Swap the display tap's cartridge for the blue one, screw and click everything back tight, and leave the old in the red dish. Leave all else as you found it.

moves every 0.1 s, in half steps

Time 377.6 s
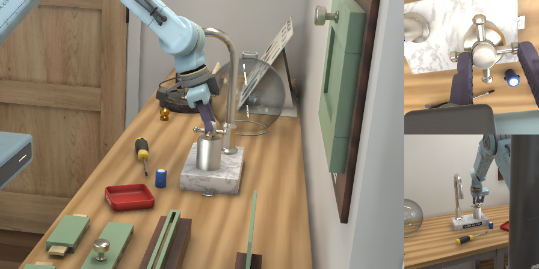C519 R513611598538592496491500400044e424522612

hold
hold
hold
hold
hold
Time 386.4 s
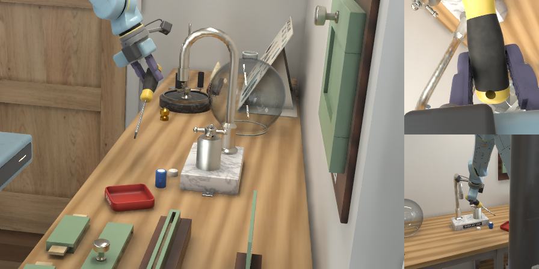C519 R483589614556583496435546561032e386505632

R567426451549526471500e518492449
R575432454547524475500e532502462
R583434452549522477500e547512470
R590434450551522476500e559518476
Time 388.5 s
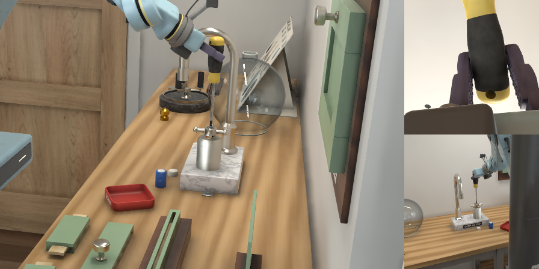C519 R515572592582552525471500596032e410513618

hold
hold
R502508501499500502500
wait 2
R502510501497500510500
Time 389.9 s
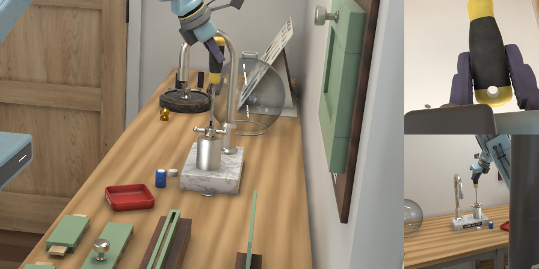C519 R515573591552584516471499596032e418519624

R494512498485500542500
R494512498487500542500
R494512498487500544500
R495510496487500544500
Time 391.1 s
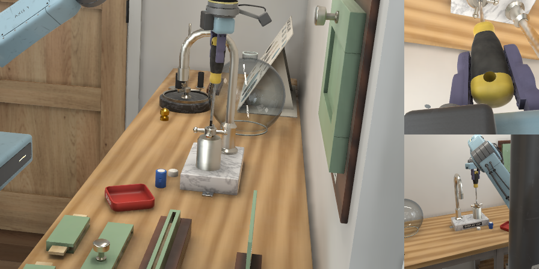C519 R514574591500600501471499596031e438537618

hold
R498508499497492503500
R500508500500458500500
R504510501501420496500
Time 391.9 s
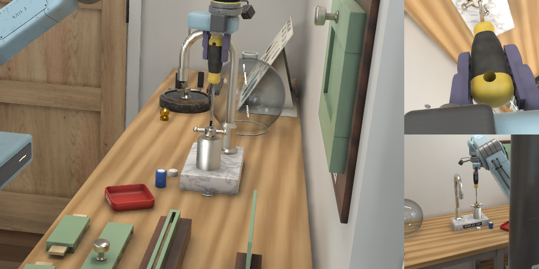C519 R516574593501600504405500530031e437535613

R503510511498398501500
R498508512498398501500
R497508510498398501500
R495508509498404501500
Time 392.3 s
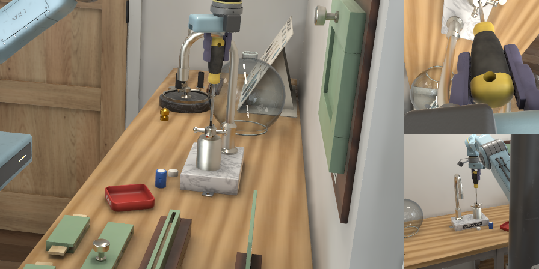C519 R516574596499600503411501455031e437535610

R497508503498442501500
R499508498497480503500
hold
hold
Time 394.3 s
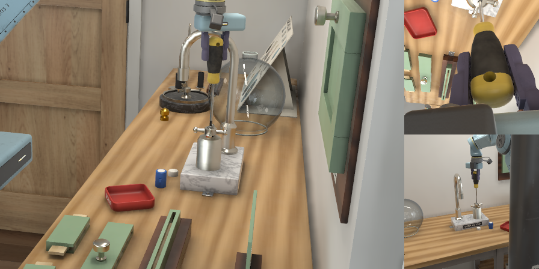C519 R508574593502600499590498544031e425524597

R506510487496438501500
R503510490498478501500
R502510494
R501510496496500501500
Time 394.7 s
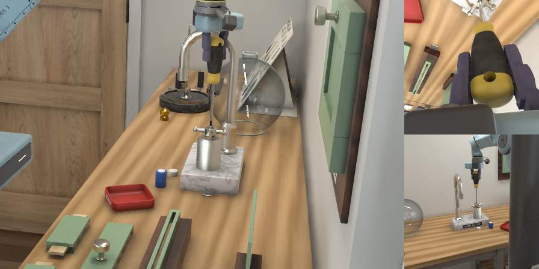C519 R508574592502600500580498559031e426525595

hold
hold
R502500501
R501490504496504501500
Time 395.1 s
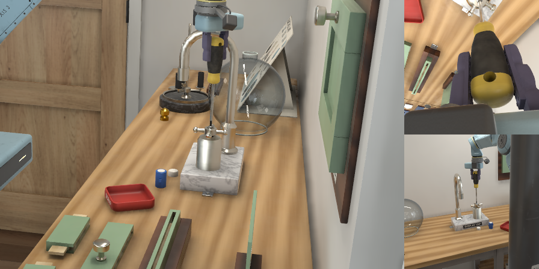C519 R509574593502600499581499559031e426525595

R499486510498538499500
R496490513498580499500
R498498514500598500500
R502500515500602500500
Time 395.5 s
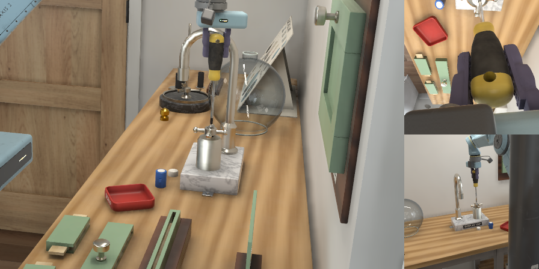C519 R508572596501600498600499504031e426524600

R502498513500604500500
R506500514500604500500
R509500513499608502500
R514500510499608502500
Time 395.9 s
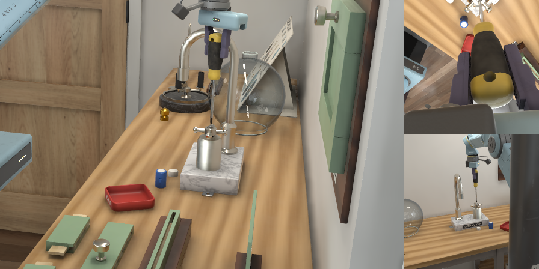C519 R509572598499600498579499439031e428526605

R516500509500610500500
R515500505500612500500
R515500500499612502500
R517502499499612502500
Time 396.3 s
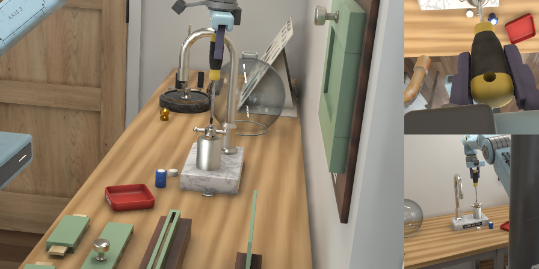C519 R513572599497600499495499400031e433531608

R516500494500612500500
R514500489500612500500
R510500486499610502500
R510502488499608502500
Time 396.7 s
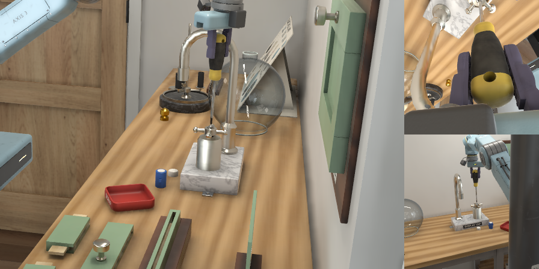C519 R516572597497600502422499438031e438536609

R506500487500608500500
R503500484500606500500
R499498481499606502500
R496500484499606502500
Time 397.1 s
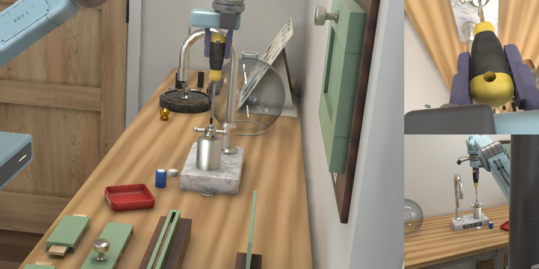C519 R517572594499600503401499514031e439537610

R494500486500608500500
R489500488500606500500
R489502488500600500500e491492529
R492502493500562500500
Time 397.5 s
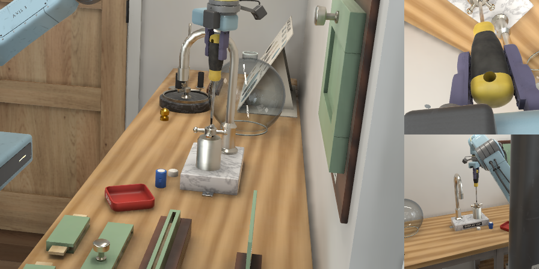C519 R515572591502600503437499578031e437536615

hold
R501498498500502500500
hold
hold
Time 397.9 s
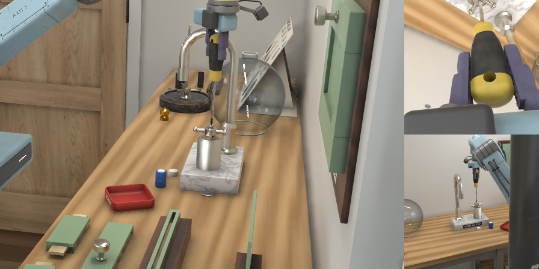C519 R515572591502600503440499580031e437536615

R499504502
R499508504
R499510504
R501512502500494500500
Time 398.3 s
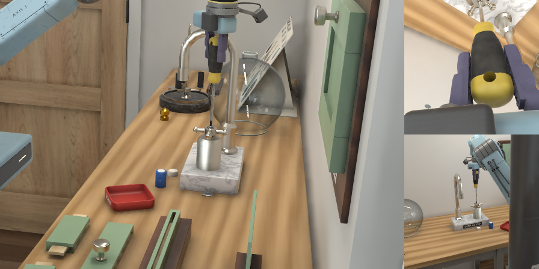C519 R514574592502600502440499580031e437535616

R507510504500456500500
R510508509500414500500
R511508512502396501500
R509508513502394501500
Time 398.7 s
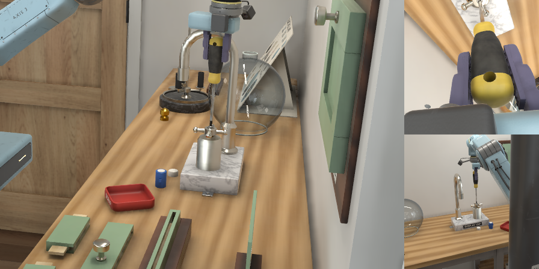C519 R516574594500600503404499529031e438536613

R504508514500394500500
R502508515500392500500
R499508516500388500500
R496508513502386501500
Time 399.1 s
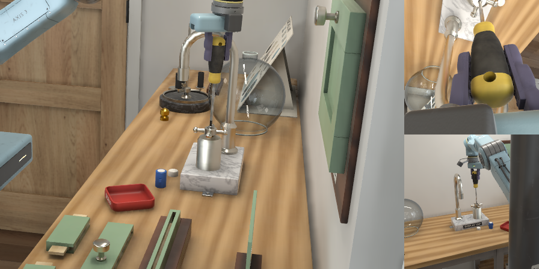C519 R516574597498600502414500449031e438536610

R492510512500386500500
R488510511500388500500
R487510509500386500500
R486510504499386502500
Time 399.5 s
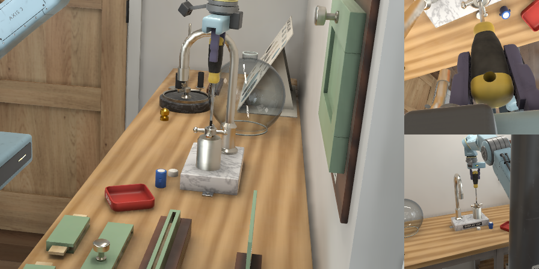C519 R513574599498600500482499402031e434532609

R485510500499386502500
R484510497500388500500
R485510493500386500500
R488510490499386502500
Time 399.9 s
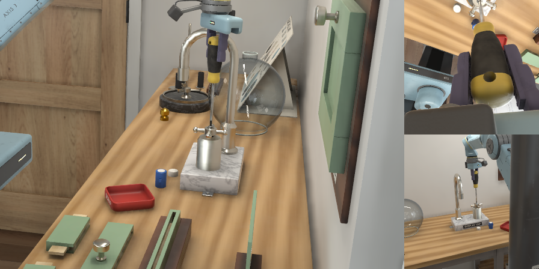C519 R510574599499600498562499422031e430527606

R491510487499388502500
R492510485500390500500
R494510484500392500500
R498510485500394500500
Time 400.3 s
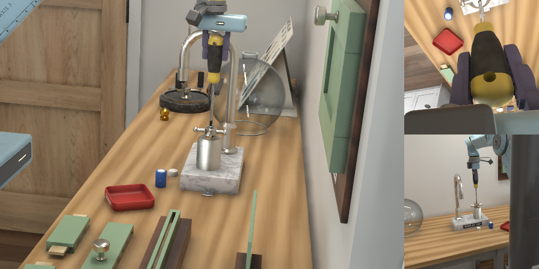C519 R508574596501600497600499492031e426525601

R501510484500396500500
R503510484500396500500
R506510487500410500500
R505510491500448500500
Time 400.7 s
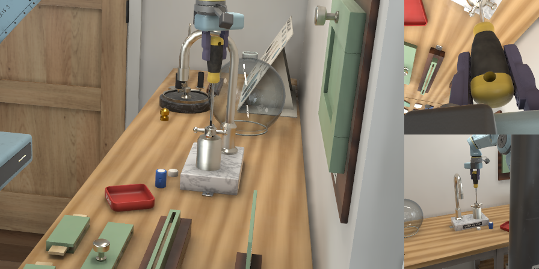C519 R508574594502600498584499554031e426525596

hold
R502510499500496500500
hold
hold
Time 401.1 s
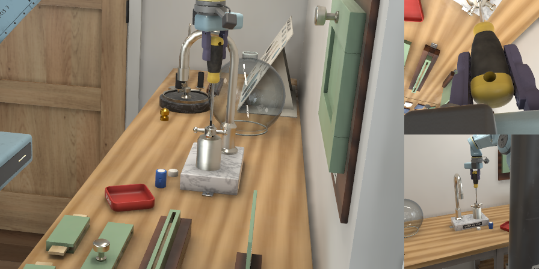C519 R508574593503600498580499560031e426525595

R502498501
R502488501500508500500
R498488506500544500500
R495492511500582500500
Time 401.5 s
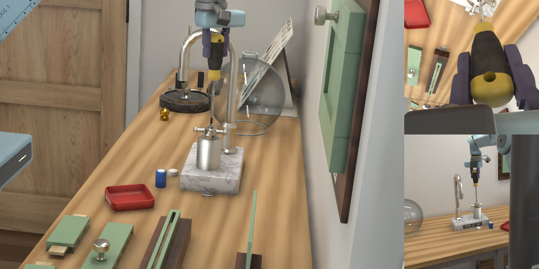C519 R508572594502600498592499540031e426525596

R498498514500598500500
R502498515500602500500
R504500514500602500500
R506500514499606502500
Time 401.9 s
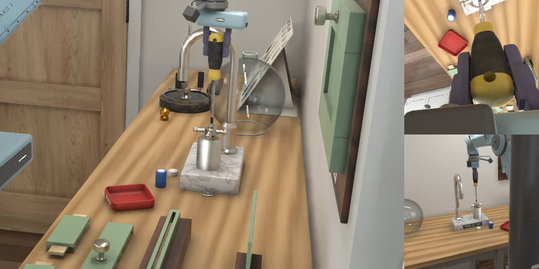C519 R509572597500600497593499464031e427525601

R509500511499608502500
R512500510498610499500
R512500508498612499500
R515500507500612500500
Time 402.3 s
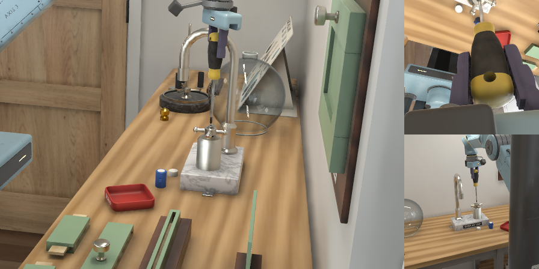C519 R511572599498600498535499406031e430528606

R518500501499614502500
R518500497499612502500
R514500494500612500500
R513500491500612500500
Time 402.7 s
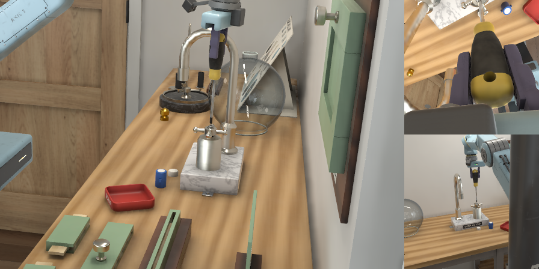C519 R514572599497600500462499407031e436533609

R512500489500612500500
R510502486500608500500
R506500487500606500500
R502500486500606500500
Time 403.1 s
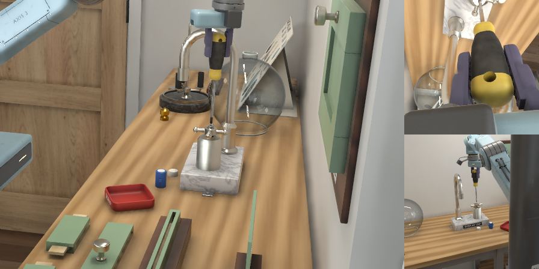C519 R517572596499600502403499476031e438537609

R498500485500606500500
R496498484500608500500e499500516
R494500486499608502500e498498520
R491502487501606502500e494496521
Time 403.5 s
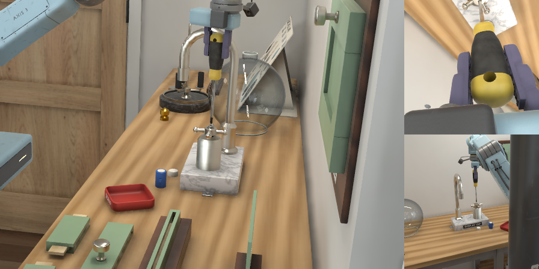C519 R516572593500600503416499554031e438536612

R489504488500596500500e491492522
R493512494500558500500
R500518500500508500500
R505512504500452500500
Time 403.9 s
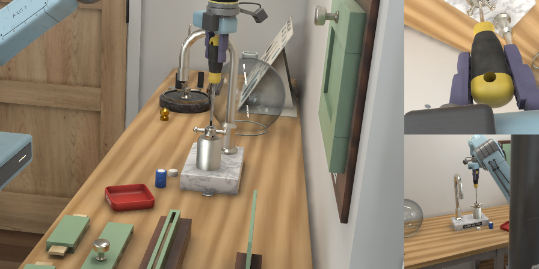C519 R515574592502600503434499575031e437535615

R510508509500412500500
R511508512500396500500
R509508513500390500500
R504508516500388500500
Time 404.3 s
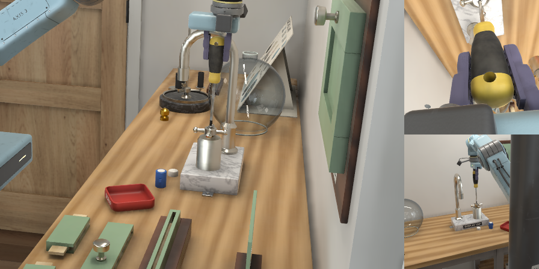C519 R516574595500600503400499507031e438536611

R502508515500392500500
R498508514500390500500
R496508513500386500500
R492508512500386500500
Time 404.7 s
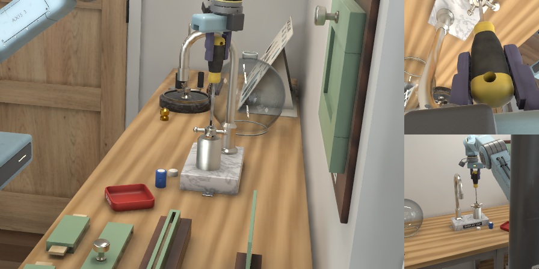C519 R516574598498600502428500431031e437535610

R490508512500384500500
R487510509500384500500
R486510504500386500500
R485510500500386500500
